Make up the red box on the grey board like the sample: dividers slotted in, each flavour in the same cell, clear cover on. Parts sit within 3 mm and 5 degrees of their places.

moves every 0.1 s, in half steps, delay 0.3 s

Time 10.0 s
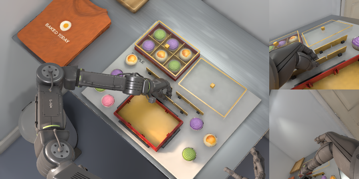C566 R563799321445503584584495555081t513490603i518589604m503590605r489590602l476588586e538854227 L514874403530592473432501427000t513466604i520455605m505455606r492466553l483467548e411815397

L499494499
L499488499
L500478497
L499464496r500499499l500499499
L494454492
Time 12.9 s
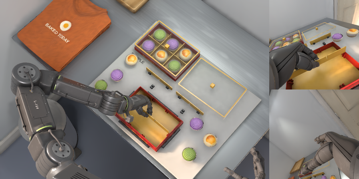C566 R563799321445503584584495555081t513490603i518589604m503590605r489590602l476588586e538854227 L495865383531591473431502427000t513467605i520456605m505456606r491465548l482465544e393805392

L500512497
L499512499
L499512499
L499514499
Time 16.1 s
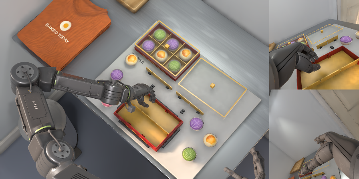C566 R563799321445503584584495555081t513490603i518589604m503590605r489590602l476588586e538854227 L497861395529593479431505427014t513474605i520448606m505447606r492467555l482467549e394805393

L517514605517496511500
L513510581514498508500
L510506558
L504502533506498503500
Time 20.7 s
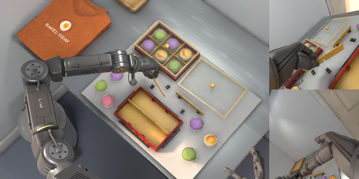C566 R563799321445503584583495555081t513490603i518589604m503590605r489590602l476588586e538854227 L500862420515598489411509455000t513466605i520455605m506455605r492465548l482465544e401806395

L490496462500548500500
L490498462500548500500
L489498460500546500500
L490498462500546500500
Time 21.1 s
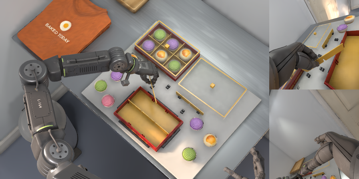C566 R563799321445503584583495555081t513490603i518589604m503590605r489590602l476588586e538854227 L498861414512598485402509481000t513466605i520455605m506455605r492465548l482465544e400806395

L490498462500546500500
L490498462500548500500
L489498460499548499500e517502506
L489498460499548499500
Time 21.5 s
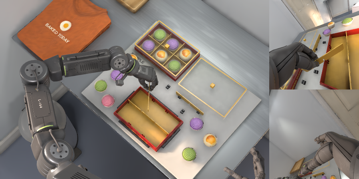C566 R563799321445503584583495555081t513490603i518589604m503590605r489590602l476588586e538854227 L496861408507598483401509508000t513466605i520455605m506455605r492465548l482465544e401807395

L490498462500546500500
L490498462500546500500
L490500462499546501500
L489502463499544501500
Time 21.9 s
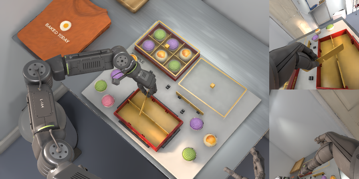C566 R563799321445503584584495555081t513490603i518589604m503590605r489590602l476588586e538854227 L495861401503598481407509534000t513466605i520455605m506455605r492465548l482465544e403808396

L491508469499538501500
L493512473500530500500
L496514482500520500500
L497514489500512500500
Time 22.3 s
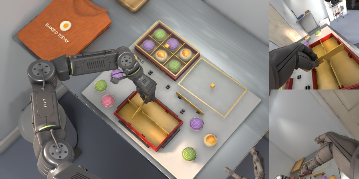C566 R563799321445503584584495555081t513490603i518589604m503590605r489590602l476588586e538854227 L493862395497598481419509557000t513466605i520455605m506455605r492465548l482465544e407809397

hold
hold
hold
hold
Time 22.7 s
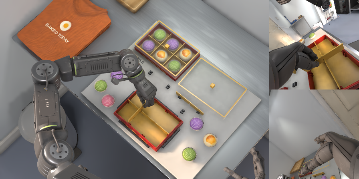C566 R563799321445503584584495555081t513490603i518589604m503590605r489590602l476588586e538854227 L492864393495598481426509567000t513466605i520455605m506455605r492465548l482465544e409811397

hold
L499500499t502492497i500503499
L499502499503500500500
L500504500
L500506500504500501500
L500508500
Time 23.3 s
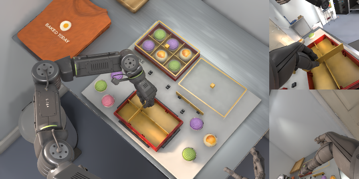C566 R563799321445503584584495555081t513490603i518589604m503590605r489590602l476588586e538854227 L492865393495598481426509567000t513466605i520455605m506455605r492465548l482465544e409811397

L499512499
L500512497
L500514497
L500514497
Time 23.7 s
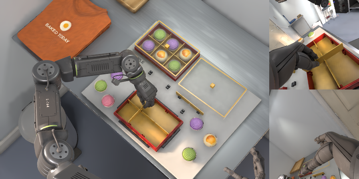C566 R563799321445503584584495555081t513490603i518589604m503590605r489590602l476588586e538854227 L492866393494598483426507567000t513466604i520455605m506455605r492465548l482465544e410811397

L499514499
L499512499
L499512499
L499512499
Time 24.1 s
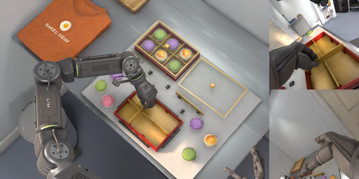C566 R563799321445503584584495555081t513490603i518589604m503590605r489590602l476588586e538854227 L492869393494598483426507567000t513466604i520455605m506455605r492465548l482465544e410812397

L500512497
L500512497
L499510499t501494498i499503499m499503499
L499508499t500498500i500501500m500501500
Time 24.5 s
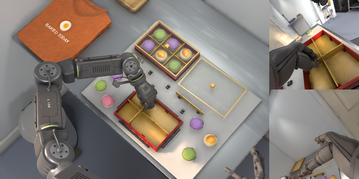C566 R563799321445503584584495555081t513490603i518589604m503590605r489590602l476588586e538854227 L492871393494598483426507567000t513466604i520455605m506455605r492465548l482465544e411813397

Lt500501500i500499500m500499500
Lt500501500i500499500m500499500
Lt500502500i500498500m500498500
Lt500502500i500497500m500497500
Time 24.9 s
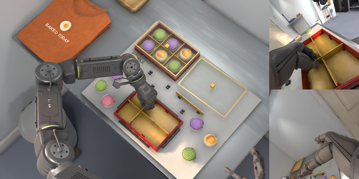C566 R563799321445503584584495555081t513490603i518589604m503590605r489590602l476588586e538854227 L492873393494598483426507567000t513466605i521454606m506454606r492465548l482465544e411814397

Lt500506500i500494500m500494500r500500501l500500501
Lr500502502l500501503
Lr500501505
Ll501502504
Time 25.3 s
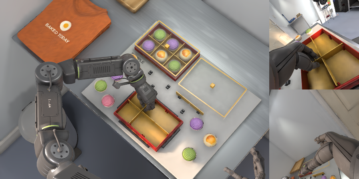C566 R563799321445503584583495555081t513490603i518589604m503590605r489590602l476588586e538854227 L492873393494598483426507567005t513469605i520452606m506452606r492465548l482465544e411814397

L499494499r500500503
L499488499r500500502
L500472497r500500502l500500501
L500452497i499500500l500500501
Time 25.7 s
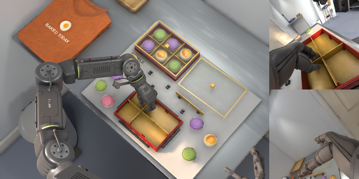C566 R563799321445503584583495555081t513490603i518589604m503590605r489590602l476588586e538854227 L492873393494598483426507567014t513473605i521447606m506447606r492466553l482467548e411814397

L501440499500496500500l500500501
L507436499500490500500
L514444500500482500500
L523462503500474500500
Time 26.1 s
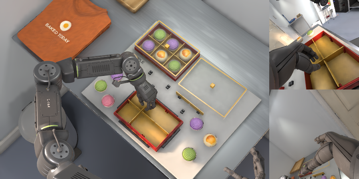C566 R563799321445503584583495555081t513490603i518589604m503590605r489590602l476588586e538854227 L492868393494598483426507567014t513473605i520447606m506447606r492466555l482467549e410813397

L530480504500466500500
L535494507499458499500
L537500505499454499500e501492501
L540504505500452497500
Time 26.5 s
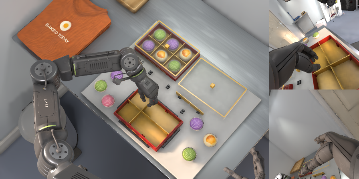C566 R563799321445503584583495555081t513490603i518589604m503590605r489590602l476588586e538854227 L495860393496598483419507558014t513473605i520447606m506447606r492466555l482467550e409810397

L540504505501452499500
L540506505501452499500
L540506505500452500500
L540504505500452497500
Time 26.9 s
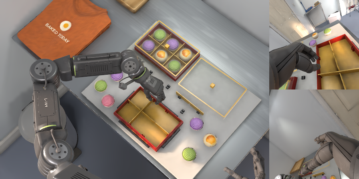C566 R563799321445503584584495555081t513490603i518589604m503590605r489590602l476588586e538854227 L502860395501598482407507535014t513473605i520447606m506447606r492466555l482467550e409809397

L540504505500452497500
L538504504500452497500
L540506503500452500500
L540506503500452500500
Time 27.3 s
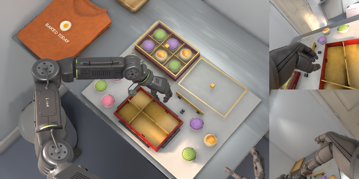C566 R563799321445503584584495555081t513490603i518589604m503590605r489590602l476588586e538854227 L509861396506598483401507508014t513473605i520447606m506447606r492466555l482467550e410809398

L541506504501452499500
L540504505500452497500
L540504505500450497500
L540504505501450499500
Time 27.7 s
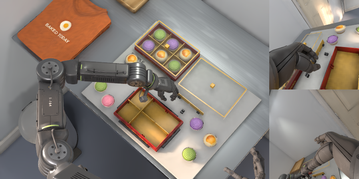C566 R563799321445503584584495555081t513490603i518589604m503590605r489590602l476588586e538854227 L516863397510598485402507481014t513473605i520447606m506447606r492466555l482467550e413810398

L540504505501450499500
L540504505501452499500
L540504505501454499500
L535504504500458500500e555516496
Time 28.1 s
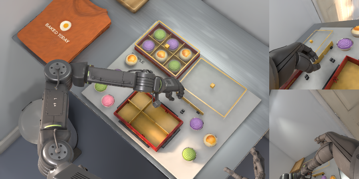C566 R563799321445503584584495555081t513490603i518589604m503590605r489590602l476588586e538854227 L523864399515598489411508454014t513473605i520447606m506447606r492466555l482467550e419813398

L528504503500464500500
L521502501501474499500
L511500500501484499500
hold
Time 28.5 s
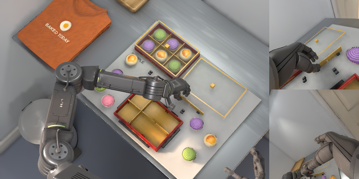C566 R564799321445503584584495555081t513490603i518589604m503590605r489590602l476588586e538854227 L529865400517598493426508433014t513473605i520447606m506447606r492466555l482467550e428816398

L501498499
hold
hold
hold
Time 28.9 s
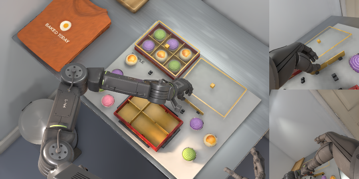C566 R564799321445503584584495555081t513490603i518589604m503590605r489590602l476588586e538854227 L531865401519598495433509426014t513473605i520447606m506447606r492466555l482467550e432817397

L499504499
L499512499
L499524499
L499532499
L497534500
L497532500
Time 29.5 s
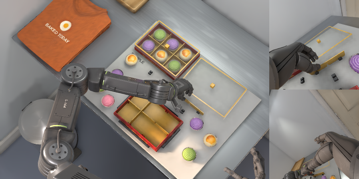C566 R564799321445503584584495555081t513490603i518589604m503590605r489590602l476588586e538854227 L532866401519598495433509426014t513473605i520447606m506447606r492466555l482467550e432818397

L497526497
L497518497t500496500i500504500m500504500
L499510499t500494500i500506500m500506500
Li500506500m500506500
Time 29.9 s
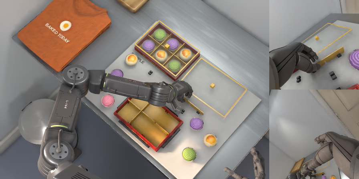C566 R564799321445503584584495555081t513490603i518589604m503590605r489590602l476588586e538854227 L532871401518598495433509426014t513473605i520447606m506447606r492466555l482467550e433820396

Lt499494500i500506500m500506500
Lt499495499i500506499m500506499
Lt500495498i500503498m500503498
Lt501492497i499504498m499504497r500500498l500500498
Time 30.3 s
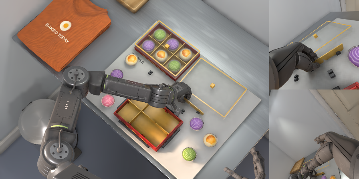C566 R564799321445503584584495555081t513490603i518589604m503590605r489590602l476588586e538854227 L532874401519598495433509426004t513469605i520452606m506452606r492466555l482467550e433821396

Li499503499
Lt501492497r500500497l501500498
Li499504499l501499498
Lr500500498
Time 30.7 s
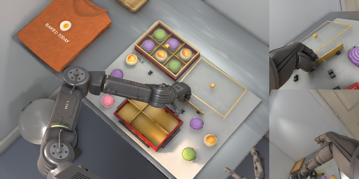C566 R564799321445503584584495555081t513490603i518589604m503590605r489590602l476588586e538854227 L532874401519598495433509426000t513466604i520455605m506455605r492466555l482467549e433821396

hold
Lr500500498l500500498
hold
hold
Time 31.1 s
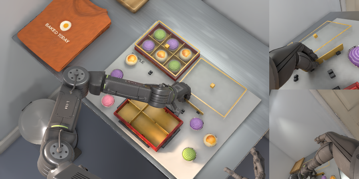C566 R564799321445503584583495555081t513490603i518589604m503590605r489590602l476588586e538854227 L532874401519598495433509426000t513466604i520455606m505455605r492466551l483466546e433821396

L499492499r499499499l500499499
L499484499
L499470499
L499458499
L497448497500504500500i499504498m500504499r500499499
L494446494500508500500
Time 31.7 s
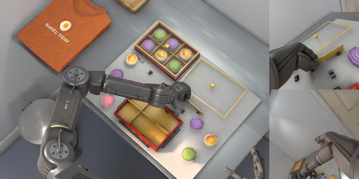C566 R564799321445503584583495555081t513490603i518589604m503590605r489590602l476588586e538854227 L532872401519598495433509426000t513466604i520455606m505455605r491466549l482466544e432821396

L489454492500516500500e483472509
L483466486500526500500
L477480483500536500500
L474490480500542500500
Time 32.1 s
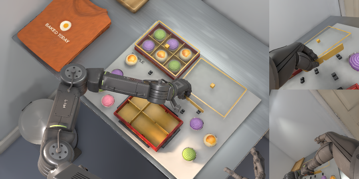C566 R564799321445503584583495555081t513490603i518589604m503590605r489590602l476588586e538854227 L531864400518598494431509428000t513466604i520455605m505455606r492465549l482465544e431818397

L473496482499544499500
L472498480499546499500
L473498479499548501500
L473498479500548500500
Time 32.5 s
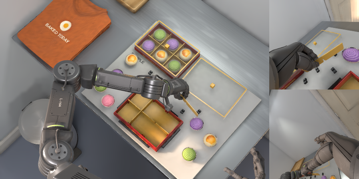C566 R563799321445503584583495555081t513490603i518589604m503590605r489590602l476588586e538854227 L528861398517598491418509444000t513466604i520455605m505455606r492465549l482465544e426814398

L473498479500546500500
L472498477500546500500
L470498479500546500500
L473498479499548499500
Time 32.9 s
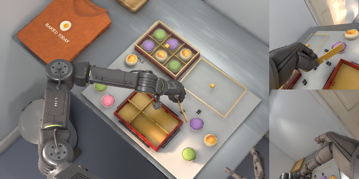C566 R564799321445503584583495555081t513490603i518589604m503590605r489590602l476588586e538854227 L523861394513598487406508468000t513466604i520455605m505455606r492465549l482465544e421812398

L473498479499548499500
L473498479500548500500
L473498479500546500500
L474498477500548500500e503500500
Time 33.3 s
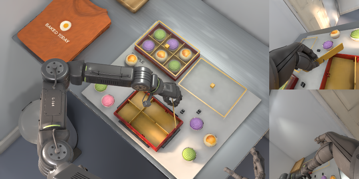C566 R563799321445503584583495555081t513490603i518589604m503590605r489590602l476588586e538854227 L518861391509598483401509494000t513466604i520455605m505455606r492465549l482465544e417811398

L473498476500548500500e503500500
L473498476500548500500e506502500
L473498476500548500500e508506500
L473498479500546500500e511508500
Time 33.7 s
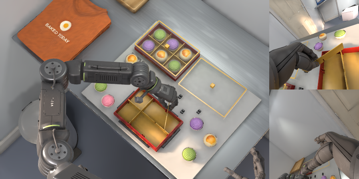C566 R563799321445503584583495555081t513490603i518589604m503590605r489590602l476588586e538854227 L514861387505598482403509521000t513466604i520455605m505455606r492465549l482465544e416811398

L473500479499546501500e511508500
L474502480500544500500e514508500
L479508482500538500500e514506500
L482512485500530500500
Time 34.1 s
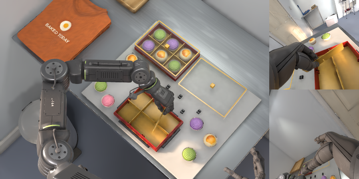C566 R563799321445503584583495555081t513490603i518589604m503590605r489590602l476588586e538854227 L509861384499598481412508547000t513466604i520455605m505455606r492465549l482465544e417811398

L487514487499520501500
L493514493500512500500
L496510496
L497504497500502500500
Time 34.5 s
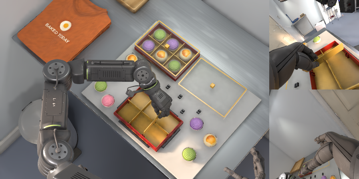C566 R563799321445503584584495555081t513490603i518589604m503590605r489590602l476588586e538854227 L506863381496598482424509564000t513466604i520455605m505455606r492465549l482465544e419812398

hold
hold
hold
L499500499
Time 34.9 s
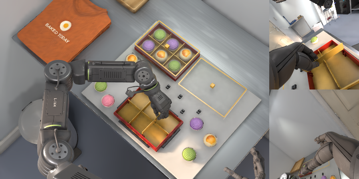C566 R563799321445503584584495555081t513490603i518589604m503590605r489590602l476588586e538854227 L505865380495598481426509567000t513466604i520455605m505455606r492465549l482465544e419813398

L499500499501500499500
L500502500503500497500
L500504500
L499508499503500497500
L499510499503500497500
L499512499m500505497
L499514499
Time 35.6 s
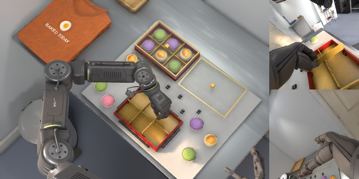C566 R563799321445503584583495555081t513490603i518589604m503590605r489590602l476588586e538854227 L505865381496598482427509567000t513466604i520455605m505455606r492465549l482465544e419813398

L499514499
L499514499
L499512499
L499512499
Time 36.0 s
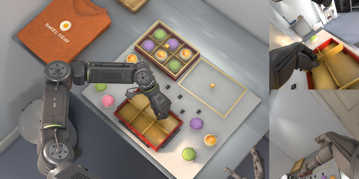C566 R563799321445503584583495555081t513490603i518589604m503590605r489590602l476588586e538854227 L505867381497599483427509567000t513466604i520456605m506456605r492465549l482465544e419814398

L499512499
L499514499
L499512499
L499512499
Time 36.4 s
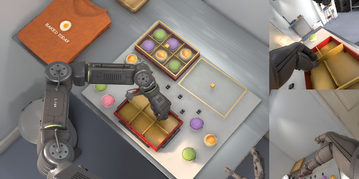C566 R563799321445503584584495555081t513490603i518589604m503590605r489590602l476588586e538854227 L505870381497599483427509567000t513466604i520456605m506456605r492465549l482465544e419815398

L499510499t501496499i500502500m499502499
Lt500501500i500501500m500501500
L500502497i500499500m500499500
L500500497t500501500i500498500m500498500
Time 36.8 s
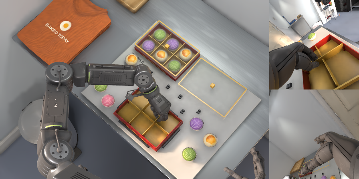C566 R563799321445503584584495555081t513490603i518589604m503590605r489590602l476588586e538854227 L505872381497599483427509567000t513466604i520456605m506456605r492465549l482465544e419816398

Lt500502500i500497500m500497500
Lt500503500i500497500m500497500
Lt500505500i500494500m500494500r500500502l500501502
Ll500501503
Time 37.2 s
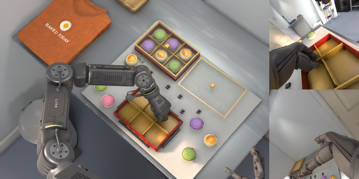C566 R563799321445503584584495555081t513490603i518589604m503590605r489590602l476588586e538854227 L505873381497599484427509567001t513468605i520454605m506454605r492465549l482465544e419816397

Lt500503500r500501505
L499498499l500500502
L499492499r500501504
L499482499r500500502l500500501
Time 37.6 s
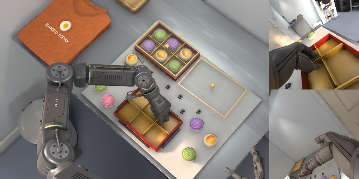C566 R563799321445503584583495555081t513490603i518589604m503590605r489590602l476588586e538854227 L505873381497599484427509567011t513473605i520449605m506449605r492465550l482466546e420816397

L499466499l500500501
L497452500r500500501l500500501
L493442504500498500500
L486438514499496501500t500502500i500498500m500498500
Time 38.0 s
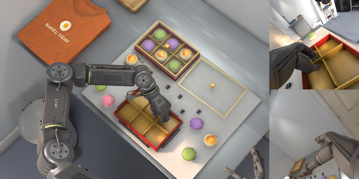C566 R564799321445503584583495555081t513490603i518589604m503590605r489590602l476588586e538854227 L505872381497599484427509567014t513474605i520448606m506448605r492466555l482466548e419816397

L473448530496490501500t500508500i500492500m500492500l501501501
L458462545494484503500
L448478558493480504500
L445490561492478506500
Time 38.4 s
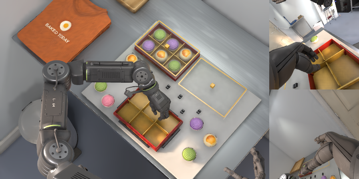C566 R564799321445503584583495555081t513490603i518589604m503590605r489590602l476588586e538854227 L504864382497599484426509567015t513474605i520447606m506447605r492466556l481466549e417813398

L455498551493482504500
L468500535496486504500
L482498518
L492498509
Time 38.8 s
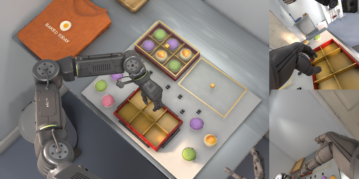C566 R563799321445503584583495555081t513490603i518589604m503590605r489590602l476588586e538854227 L497859390497598479419510558029t512481605i520440606m506440605r492466556l482467550e410810397

hold
hold
hold
Lt500501500i500498500
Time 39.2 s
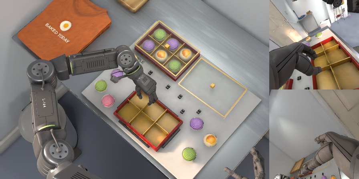C566 R563799321445503584583495555081t513490603i518589604m503590605r489590602l476588586e538854227 L493859395497597477416510553030t512482604i520440606m506440605r492466556l482467550e406809397

Lt500507501i499491501m499507495
Lt500517501i496481501m498517482
Lt500524500i494477499m499522467
Lt500522498i495481497m501515465
Li496490497m501505478
